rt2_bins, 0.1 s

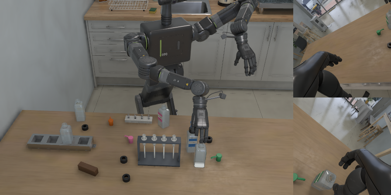R 696 -102 1061, -1 0 -100, 92 -38 -1, 47, tips 15 16 124, 24 78 125, 6 77 125, -10 40 66, -22 39 59. L 408 278 1186, 0 0 -100, -100 0 0, 96, tips 15 12 123, 21 -106 124, 4 -106 125, -13 -107 122, -28 -104 102. Base. Camera 1599 -666 2014, -78 26 -57, 33 94 -2

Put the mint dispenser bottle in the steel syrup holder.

0 129 128 120 128 128 128 131 128 128 128 128 128 128 128 128 128 128 128 128 128 128 128 128 128 128 128 128 128 0 128 128 128 128 128 128 128 128 128 128 128 128 128 128 128 128 128 128
